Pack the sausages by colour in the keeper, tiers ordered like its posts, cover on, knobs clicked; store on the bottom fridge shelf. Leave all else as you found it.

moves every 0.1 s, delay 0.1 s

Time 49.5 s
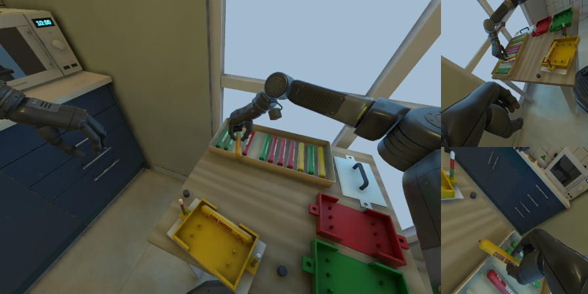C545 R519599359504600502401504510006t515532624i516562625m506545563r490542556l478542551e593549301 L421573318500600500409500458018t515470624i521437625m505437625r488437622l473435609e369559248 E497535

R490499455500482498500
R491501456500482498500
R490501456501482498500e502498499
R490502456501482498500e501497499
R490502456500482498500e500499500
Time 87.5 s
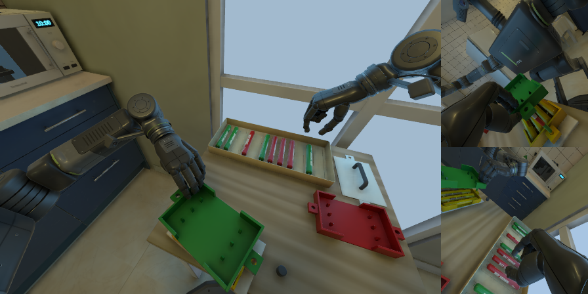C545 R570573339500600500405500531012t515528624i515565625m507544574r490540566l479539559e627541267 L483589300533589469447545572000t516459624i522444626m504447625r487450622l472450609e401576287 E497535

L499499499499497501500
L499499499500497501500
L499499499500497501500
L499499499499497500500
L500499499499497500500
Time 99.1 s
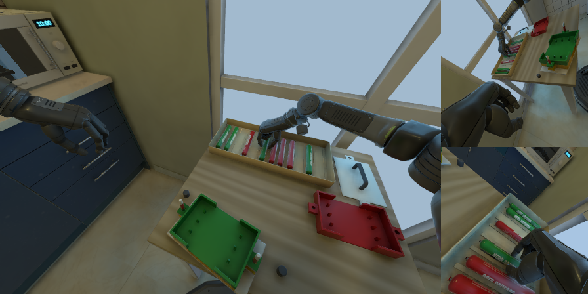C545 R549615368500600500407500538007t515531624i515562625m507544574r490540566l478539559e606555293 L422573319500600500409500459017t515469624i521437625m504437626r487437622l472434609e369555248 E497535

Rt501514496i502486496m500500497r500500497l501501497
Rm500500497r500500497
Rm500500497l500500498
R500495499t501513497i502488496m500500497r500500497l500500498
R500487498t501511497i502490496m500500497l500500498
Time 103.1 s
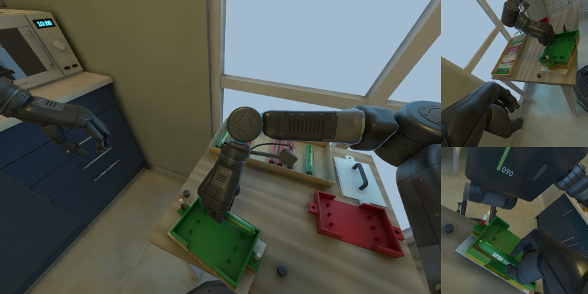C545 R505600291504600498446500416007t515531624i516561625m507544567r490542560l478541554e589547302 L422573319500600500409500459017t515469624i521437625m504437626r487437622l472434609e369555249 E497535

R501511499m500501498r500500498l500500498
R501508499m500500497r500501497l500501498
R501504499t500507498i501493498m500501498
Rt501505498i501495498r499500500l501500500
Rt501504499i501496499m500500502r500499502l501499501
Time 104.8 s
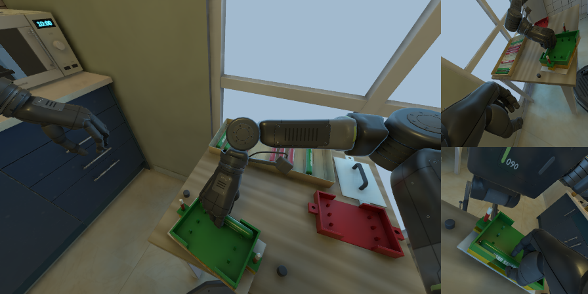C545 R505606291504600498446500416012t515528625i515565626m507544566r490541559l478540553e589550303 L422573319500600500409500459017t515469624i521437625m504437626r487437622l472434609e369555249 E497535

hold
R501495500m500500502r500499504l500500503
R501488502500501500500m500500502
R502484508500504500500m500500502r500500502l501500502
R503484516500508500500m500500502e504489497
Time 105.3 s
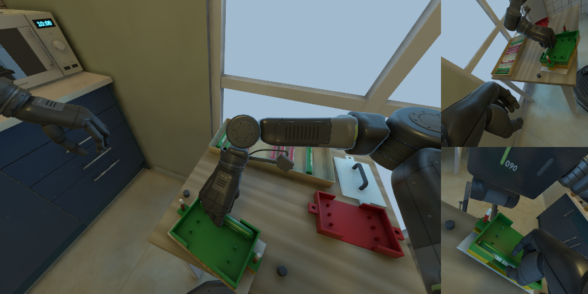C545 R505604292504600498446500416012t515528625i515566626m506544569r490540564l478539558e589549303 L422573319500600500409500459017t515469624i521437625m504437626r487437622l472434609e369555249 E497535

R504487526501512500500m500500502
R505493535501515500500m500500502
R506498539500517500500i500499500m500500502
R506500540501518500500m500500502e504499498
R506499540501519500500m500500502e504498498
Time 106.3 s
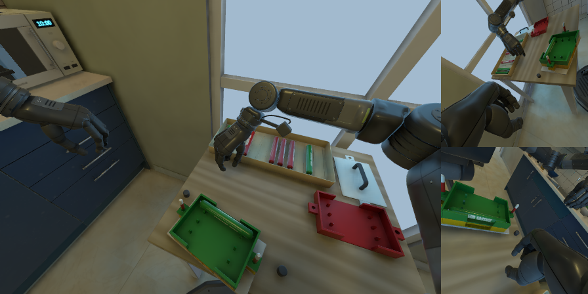C545 R510599330502600498409501460011t515528625i515566626m507543574r490540566l479539559e593547300 L422573319500600500409500459017t515469624i521437625m504437626r487437622l472434609e369555249 E497535

R506506540501518500500e493501503
R506506539502518500500e492502504
R505506538502517501500e491503504
R505506539501518501500
R506506540501518500500
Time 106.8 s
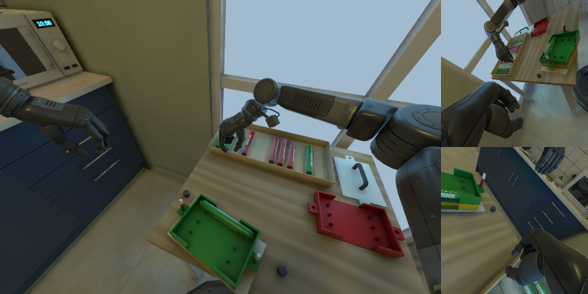C545 R512603352501600498400501492011t515528625i515566626m507543574r490540566l479539559e589549302 L422573319500600500409500459017t515469624i521437625m504437626r487437622l472434609e369555249 E497535

R506506539501518500500
R505505539502518500500
R505505538502517500500e480503506
R505505534502515500500e479503506
R504503526501512500500e482504504
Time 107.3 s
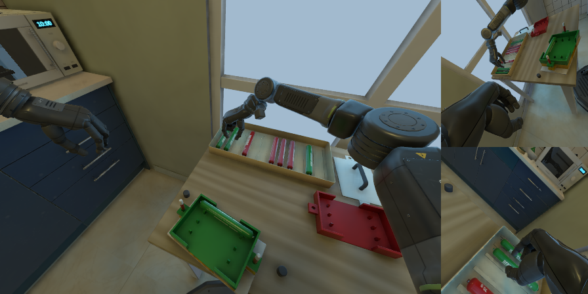C545 R515607374501600499403501526011t515528625i515566626m507543574r490540566l479539559e580552306 L422573319500600500409500459017t515469624i521437625m504437626r487437622l472434609e369555248 E497535

R503501516501508500500
R501500505
R501499500
hold
hold
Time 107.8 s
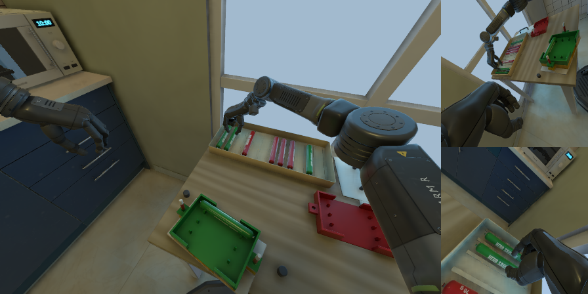C545 R516608382501600500407500538011t515528625i515566626m507543574r490540566l479539559e575552307 L422573319500600500409500459017t515469624i521437625m504437626r487437622l472434609e369555248 E497535

R501503498500500501500
R501508498
R501511498
R500511499
R501510499
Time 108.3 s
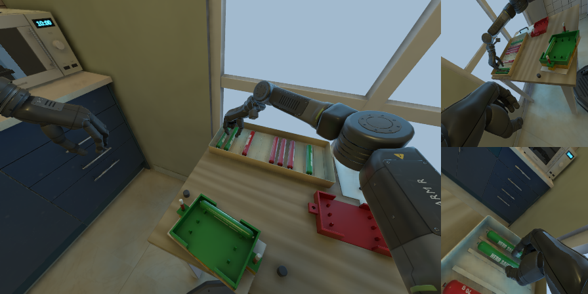C545 R516611382500600500407500538011t515528625i515566626m507543574r490540566l479539559e575554307 L422573319500600500409500459017t515469624i521437625m504437626r487437622l472434609e369555248 E497535

R501508498
R501504499
hold
hold
hold
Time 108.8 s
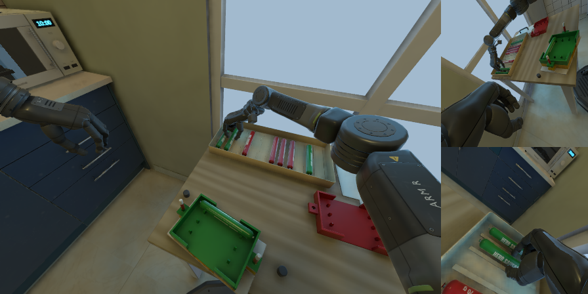C545 R516615382500600500407500538011t515528625i515566626m507543574r490540566l479539559e575557307 L422573319500600500409500459017t515469624i521437625m504437626r487437622l472434609e369555248 E497535

Rt500503500i501497500
Rt500506499i501493499m499500499
Rt500502500i500496500m499500500
Rt500503499i500496499
Rt500508498i501492498m500500499r500500498l500500499
Rt501513496i502487495m500500497r500500497l500500497
Ri502488496
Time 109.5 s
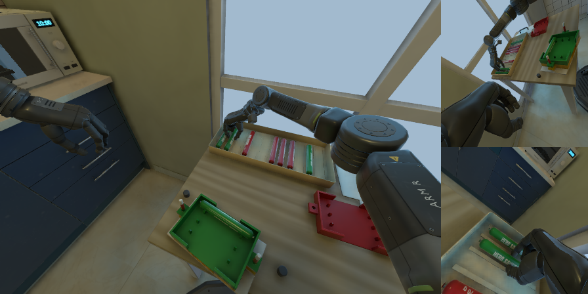C545 R516615382500600500407500538007t515531624i515562626m506543573r490540565l479539559e575557307 L422573319500600500409500459017t515469624i521437625m504437626r487437622l472434609e369555248 E497535

Rt501513496i502488496m500500497r500500497l501501497
Rt501514496i502487496m500500497r500500497
R501498499t501515496m500500497l501501498
R501493498m500500497r500500497l500500498
R501485497t501514496m500500497l500500498
R500477493500497500500t501512496i502488496m500500497r500501497l500500498
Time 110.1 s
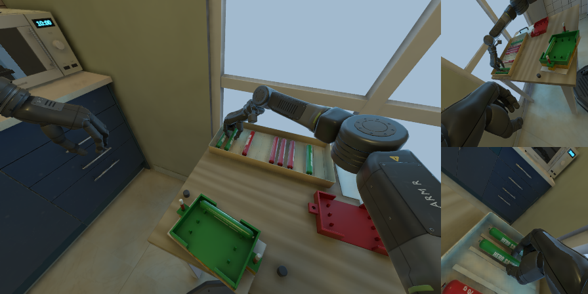C545 R516614381500600500407500538006t515532624i515562625m506544568r490540560l479540554e575556307 L422573319500600500409500459017t515469624i521437625m504437626r487437622l472434609e369555248 E497535

R499471484500494500500t501511497i502489497m500500497l500501498e509481497
R497469474501490499500t501510497m500500497r500501498
R496472465501485498500t501509497i501490497m500501498r499501498
R494480459500482498500t501509498i501491497l500501499
R494487456500482498500t501508498m500501499r499501499
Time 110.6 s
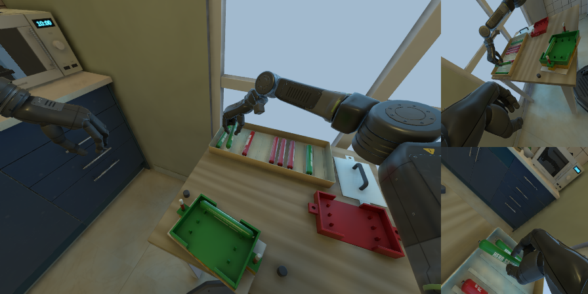C545 R514602373501600501404501527006t515532624i516562626m506544564r490541557l479541552e582547305 L422573319500600500409500459017t515469624i521437625m504437626r487437622l472434609e369555248 E497535

R494493455500482498500t501509498r500501499e515492493
R494496455500482498500e512493494
R494498454501482498500t501510497r500501500e510494495
R494499453501482498500
R495499454500482497500
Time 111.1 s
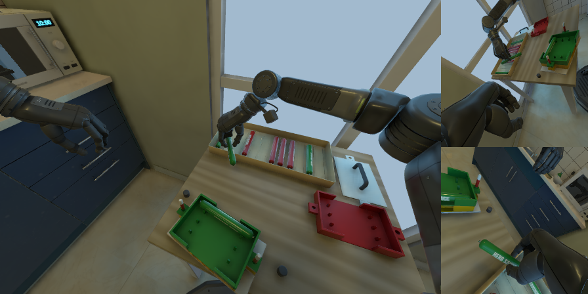C545 R511597350505600504400505493007t515531624i515561625m506545563r490543556l478542551e590543301 L422573319500600500409500459017t515469624i521437625m504437626r487437622l472434609e369555248 E497535

R494499455500482497500t501510497i501490497
R494499455500482498500t502511497i502489497e502495498
R494499455500482498500
R494499453500482498500t501511497
R494499453500482498500e497497501
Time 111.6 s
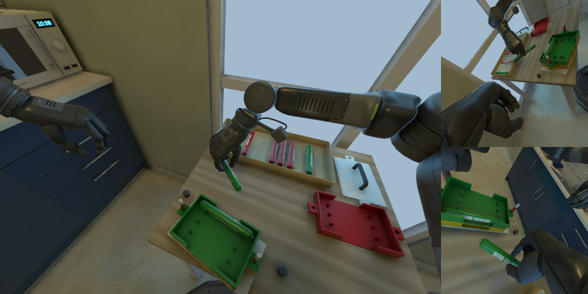C545 R507597323508599508410510457007t516531624i516562626m506545563r490543556l478542551e593541299 L422573319500600500409500459017t515469624i521437625m504437626r487437622l472434609e369555249 E497535

R494499455500482498500e493494502
R494499455500482497500
R494499455501482498500t501510497i501490497
R494499455501483498500e488494504
R496499461500485498500i501491497
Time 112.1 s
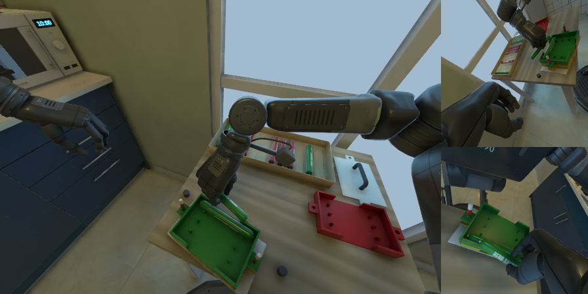C545 R503597299509599512431515429007t515531624i516562626m506545563r490543556l478542551e589539301 L422573319500600500409500459017t515469624i521437625m504437626r487437622l472434609e369555249 E497535

R497499469500488498500
R498499481500493499500
R500499492500497500500i502489497
Rt501511497i502488496
hold
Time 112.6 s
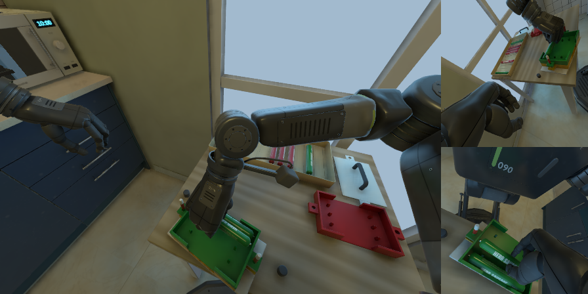C545 R501597285509598515446517418007t515532624i515562625m506545563r490543556l478542551e584537302 L422573319500600500409500459017t515469624i521437625m504437626r487437622l472434609e369555249 E497535

hold
R500502500499501500500t501512497
R500505500499501499500
R500509499499501499500
R500511499499501499500
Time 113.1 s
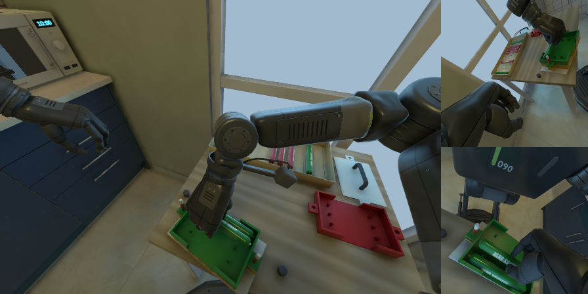C545 R501598285510599514445517418007t515531624i516561625m506545563r490543556l478542551e583538303 L422573319500600500409500459017t515469624i521437625m504437626r487437622l472434609e369555249 E497535

R501512499e497504502
R501511499e498502501
R501508499t501511497i501490497
R501506499
hold
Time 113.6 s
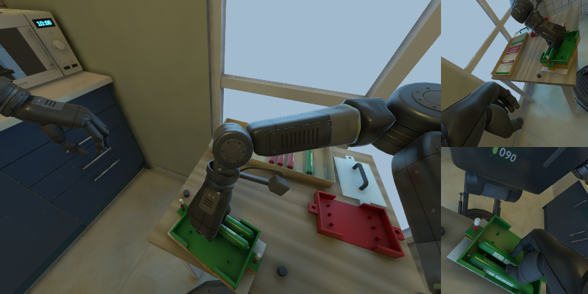C545 R501605285511599513445517418007t515531624i515561625m506545563r490543556l478542551e582540304 L422573319500600500409500459017t515469624i521437625m504437626r487437622l472434609e369555249 E497535

Rt501510497
hold
Ri501490497
hold
hold
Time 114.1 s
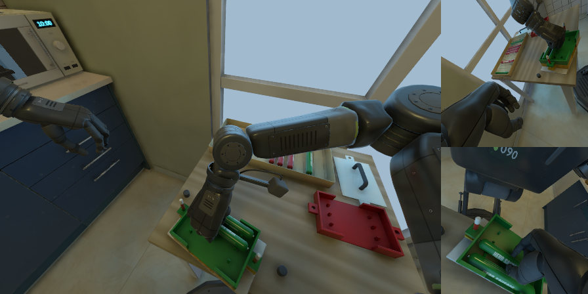C545 R501606285511599513445516418007t515532624i515562625m506545563r490543556l478542551e582541304 L422573319500600500409500459017t515469624i521437625m504437626r487437622l472434609e369555249 E497535

hold
R501500500
hold
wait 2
Rt501505499i501495499
Rt500499500i500499500
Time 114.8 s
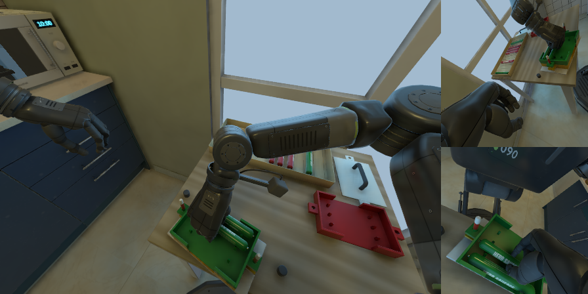C545 R501606285511599513445516418006t515532624i515562625m506545563r490543556l478542551e582541304 L422573319500600500409500459017t515469624i521437625m504437626r487437622l472434609e369555249 E497535

Ri500501500
Rt500498500i500501500
Rt500497500i500502500
hold
hold
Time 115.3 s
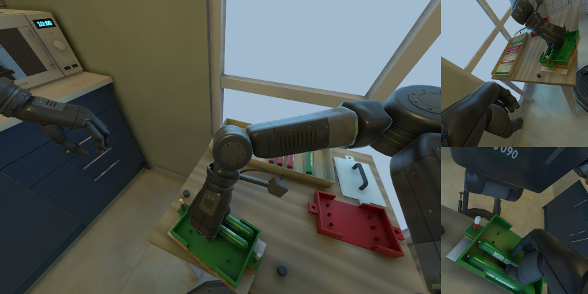C545 R501606285511599513445516418009t515531624i515564626m506545563r490543556l478542551e582541304 L422573319500600500409500459017t515469624i521437625m504437626r487437622l472434609e369555249 E497535

Rt500497500
Rt500496501
hold
R502495500t500496501
R504488501500501500500
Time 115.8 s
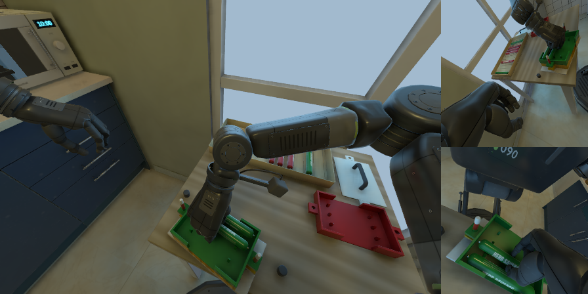C545 R501606285511599513445516418010t515530624i515565626m506545563r490543556l478542551e582541304 L422573319500600500409500459017t515469624i521437625m504437626r487437622l472434609e369555249 E497535

R510484506500504501500t500496500
R518484512500507501500t500499500m500500501r500500501l500500501
R527488519500511502500t500501500m500499505r500497503l500498504
R535494525500515502500t500502500m500499504r500498506l500499503e541501480
R541498528499517502500m500499507r500500504l500499504e543504476
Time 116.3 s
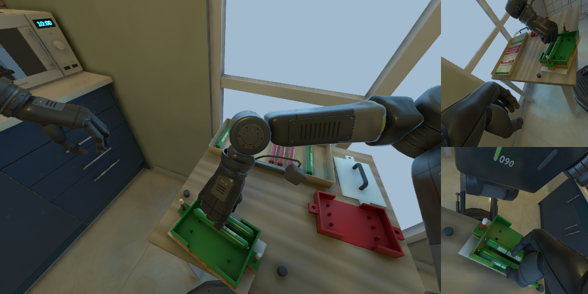C545 R508599291510599511436515425013t515527624i515565626m506544564r490542557l478541552e592540300 L422573319500600500409500459017t515469624i521437625m504437626r487437622l472434609e369555249 E497535

R542499529499518502500r500500503e541505474
R541500529500518502500r500500502l501498504
R541499530500518502500m500501503r500500502
R542500529500517502500m500500502r500500502l501499503
R542502529500517502500m500500502r500500502
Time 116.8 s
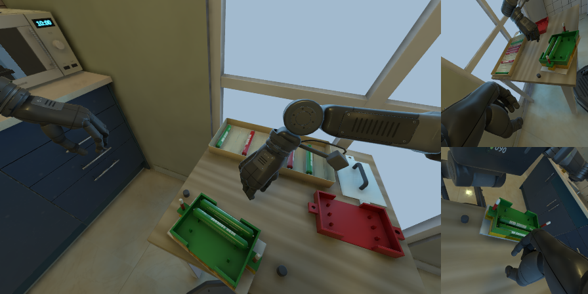C545 R527599305509599507416512447011t515528624i515565626m506543571r490541563l478539557e614543285 L422573319500600500409500459017t515469624i521437625m504437626r487437622l472434609e369555249 E497535

R541504530500518502500m500500502r500500502e520507478
R541506530499518502500e516506481
R541506529500517502500r500499501e514506482
R540506528500517502500e511506485
R540505529500518502500
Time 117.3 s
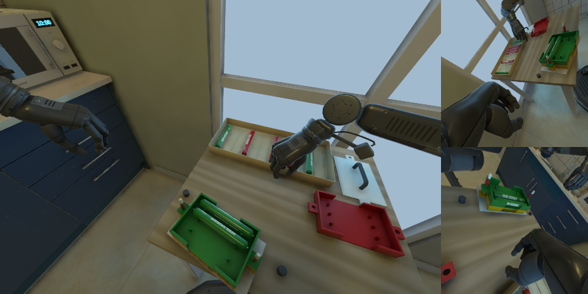C545 R552602323506600503402507481012t515528624i515565626m506544574r490541565l479539559e625548273 L422573319500600500409500459017t515469624i521437625m504437626r487437622l472434609e369555249 E497535

R541507529500518502500
R541507530500518502500
R541506529500517501500
R540506528500517501500
R539506528500517502500e499500502
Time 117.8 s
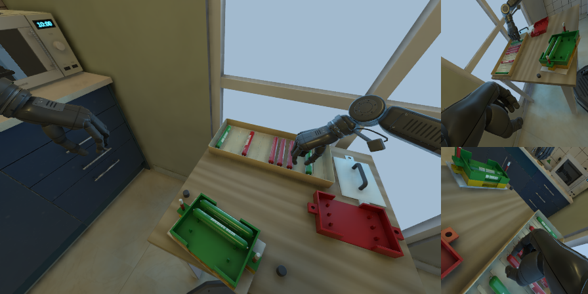C545 R574606339503600500401503514012t515528624i515565626m506544574r490540566l479539559e628552269 L422573319500600500409500459017t515469624i521437625m504437626r487437622l472434609e368555249 E497535

R534505524500515502500
R526503519500511501500
R517502511500507500500
R507500504501503500500
hold
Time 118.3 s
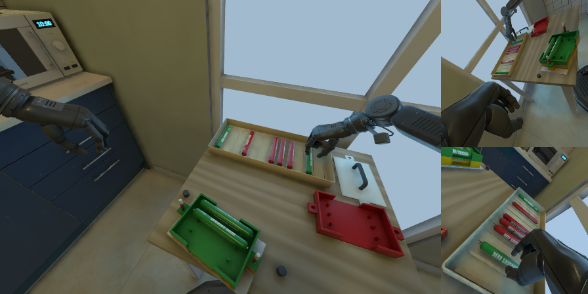C545 R590609351500600499407500537012t515528624i515565626m506544574r490540566l479539559e627552270 L422573319499600500409500459017t515469624i521437625m504437626r487437622l472434609e368555249 E497535

hold
R499498499
hold
hold
R498498499
hold
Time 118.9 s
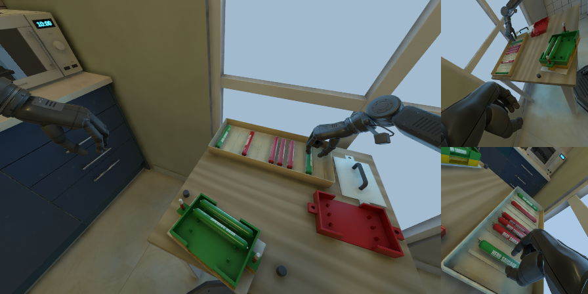C545 R591609351500600500408500538012t515528624i515565626m506544574r490540566l479539559e627553270 L422573319500600500409500459017t515469624i521437625m504437626r487437622l472434609e368555249 E497535

hold
hold
R500502500
R500506500500500499500
R500510500
R499512499
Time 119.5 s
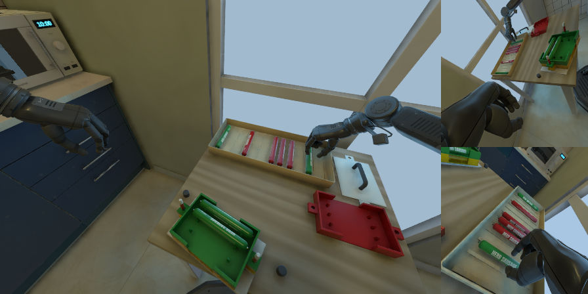C545 R591610352500600500408500538012t515528624i515565626m506544574r490540566l479539559e627553270 L422573319500600500409500459017t515469624i521437625m504437626r487437622l472434609e368555249 E497535

R499509499
R500506499
R500504499i500500499
hold
hold
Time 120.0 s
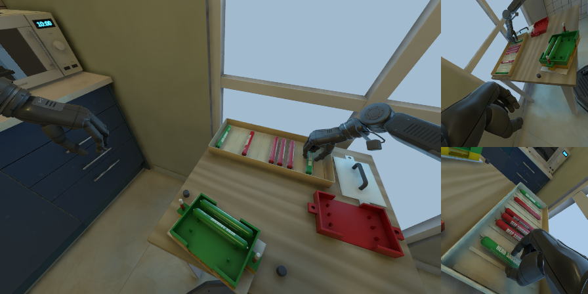C545 R590615352500600500408500538012t515528624i515565626m506544574r490540566l479539559e627555271 L422573319500600500409500459017t515469624i521437625m504437626r487437622l472434609e368555249 E497535

hold
Rt500503500i500499500
Rt500505500i500497500
hold
Ri500497500
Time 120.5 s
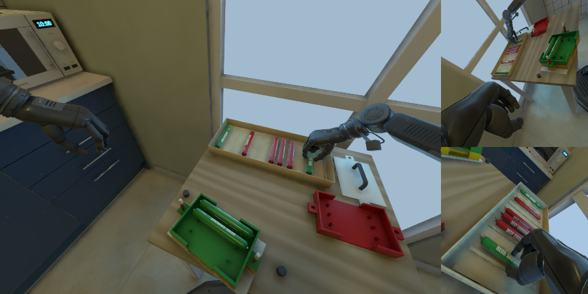C545 R590615352500600500408500538009t515530624i516564625m506544574r490540566l479539559e627555271 L422573319500600500409500459017t515469624i521437625m504437626r487437622l472434609e368555249 E497535

Rt500504499i500497499
Rt501509497i501492497m500500497r500500497l500501498
Rt501514495i502487496l501500497
Rm500500497r500500497l501500497
R500498499m500500497r500500497l501501498
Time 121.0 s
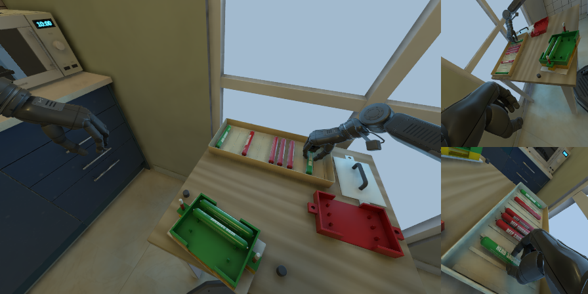C545 R590615352500600500408500538005t515533624i516563625m507544572r490540563l479539557e627555271 L422573319500600500409500459017t515469624i521437625m504437626r487437622l472434609e368555249 E497535

Rm500500497r500500497l500500498
R500497499m500500497r500500497l500500498
R499490499t501512497m500500497r500500497l500500498
R497482497500499500500
R490475492500496500500m500500497r500501498l500501498
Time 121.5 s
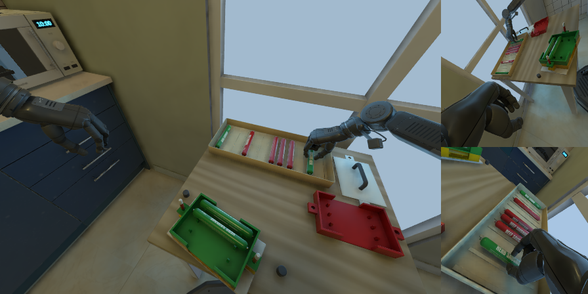C545 R590614351500600500408500538005t515533624i516563625m507544568r490540560l479540554e627554270 L422573319499600500409500459017t515469624i521437625m504437626r487437622l472434609e368555249 E497535

R483471486500493499500
R474471479501489498500t501512496m500500497r500501498l500501498e502489496
R466474473501486498500e501488497
R463477470500485498500e500489498
R462477470500485499500m500501499r499502499l500501499
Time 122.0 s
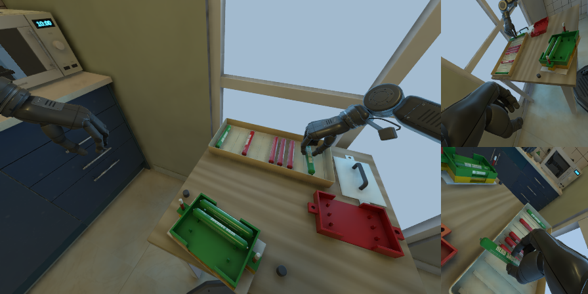C545 R579600343503600501403502523005t515533624i516563625m507544564r490541557l478541551e628549268 L422573319499600500409500459017t515469624i521437625m504437626r487437622l472434609e368555249 E497535

R462477470500485499500
R462477470500485498500
R463477470500485498500
R462477469500484499500
R462477469500485499500e490485512
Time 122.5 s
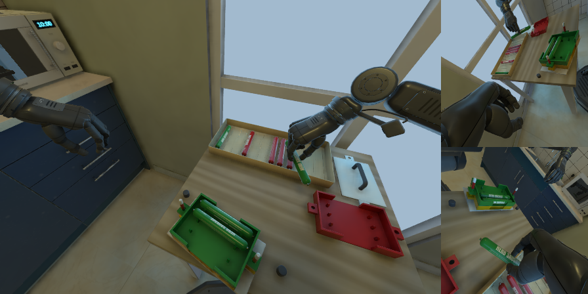C545 R556587326506600503401506491006t515533624i516563625m507545563r490543556l478542551e626545270 L422573319500600500409500459017t515469624i521437625m504437626r487437622l472434609e368555249 E497535

R462477470500485498500e486483514
R462477470501485498500e484484516
R462480469500484498500e481484518
R461484469500484499500e478483519
R461489468500485499500e475484520
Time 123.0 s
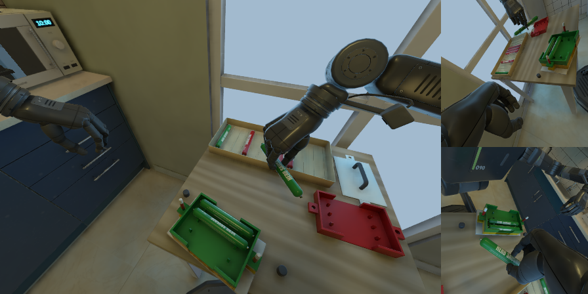C545 R538576311509599506407510466006t515533624i516563625m507545563r490543556l478542551e619536277 L422573319499600500409499459017t515469624i521437625m504437626r487437622l472434609e369555249 E497535

R461494467500485498500e472487522
R460498467500484499500e469489523
R460504468501484499500e466490523
R464511470501485499500e466492521
R469521474500486499500e467500521
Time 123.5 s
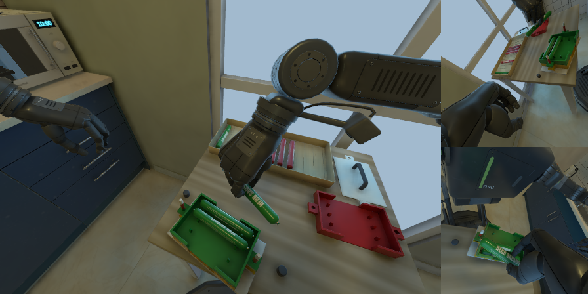C545 R516574294510599510421514440006t515533624i516563625m507545563r490543556l478542551e603529289 L422573319500600500409500459017t515469624i521437625m504437626r487437622l472434609e369555249 E497535

R472531476500486499500e466507522
R476536479500487499500e466511521
R479537481500488499500e467510517
R483531484501490499500e472510514
R488521488501493500500e480510510
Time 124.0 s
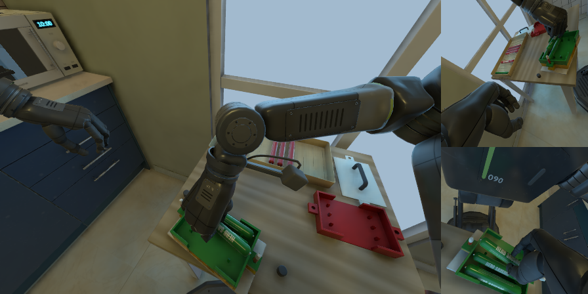C545 R500593281510599513441517421006t515533624i516563625m507545563r490543556l478542551e584532301 L422573320500600500409500459017t515469624i521437625m504437626r487437622l472434609e369556249 E497535

R494511493e489506505 Le500499500
hold
hold
R501500500500500500500
R501499500
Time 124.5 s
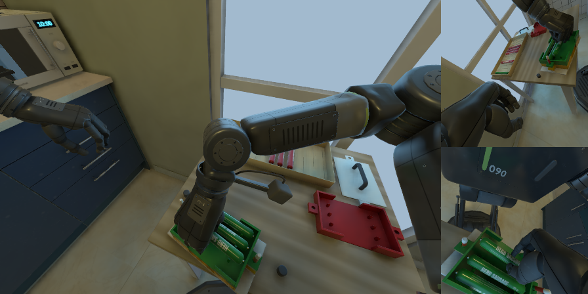C545 R497597279510599514445517418006t515533624i516563625m507545563r490543556l478542551e578534303 L422573319500600500409500459017t515469624i521437625m504437626r487437622l472434609e369555249 E497535

R501499500
R501501500500499500500
R501504501500497499500
R502507501499497499500
R502510501499498499500
